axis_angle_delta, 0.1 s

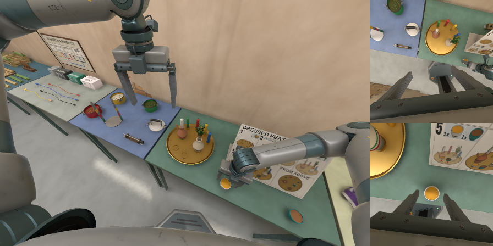R 350 -189 66, 1 0 -100, -33 -94 0, 81. L 454 146 472, 0 0 -100, 0 -100 0, 128. Base. Camera 133 6 739, 66 7 -75, 10 -99 0

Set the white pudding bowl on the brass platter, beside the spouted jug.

right position: -0.2 -0.2 -0.6; rotation: 0.31 0.95 -0.04 0.7
left position: 0.0 0.1 0.0
base: 0.0 0.0 0.0
